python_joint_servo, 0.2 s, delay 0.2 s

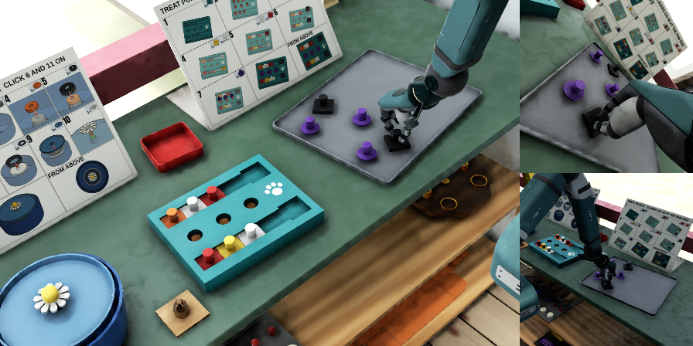R joints 4 38 125 -21 -9, 550 -24 853, 1 -9 -100, 100 6 0, 6, tips 16 30 124, 16 59 126, 6 44 68. Torso joints 663. Camera -222 764 1785, 63 -36 -68, -57 -82 -9
arm.servo_j([0.069, 0.666, 2.182, -0.358, -0.157])
arm.gripper.move(0.006)
arm.move_thumb(0.016, 0.030, 0.124)
arm.move_index(0.016, 0.059, 0.126)
arm.move_middle(0.006, 0.044, 0.068)
torso.move(0.663)

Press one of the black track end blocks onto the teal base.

arm.servo_j([0.054, 0.597, 2.203, -0.318, -0.238])
arm.gripper.move(0.000)
arm.move_thumb(0.016, 0.036, 0.123)
arm.move_index(0.017, 0.054, 0.125)
